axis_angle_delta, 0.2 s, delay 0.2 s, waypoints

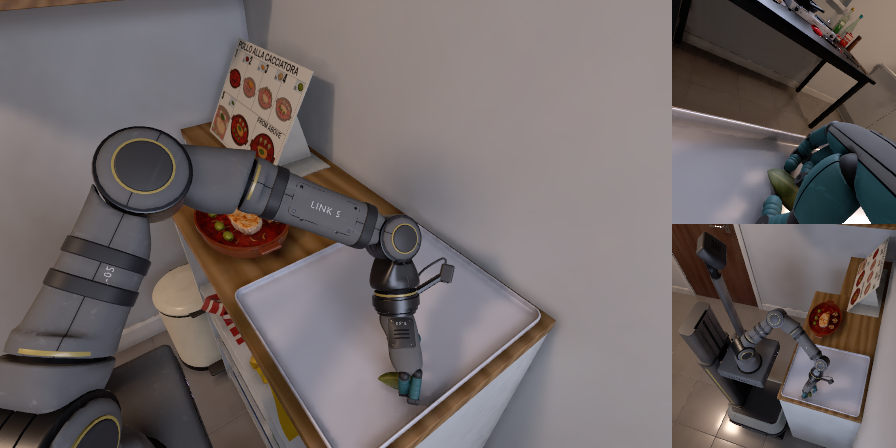R 449 -82 1, 10 -8 -99, -62 -79 0, 17, tips 14 19 90, 14 60 91, 5 37 63. Base. Camera 201 -261 524, 44 65 -62, 83 -56 -1

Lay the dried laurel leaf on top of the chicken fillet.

position: 0.0 0.0 0.0; rotation: -0.62 0.78 0.04 0.4; gripper: 1.5; thumb: 0.0 0.3 0.1; index: 0.1 -0.3 0.1; middle: 0.0 0.0 0.0
base: 0.0 0.0 0.1
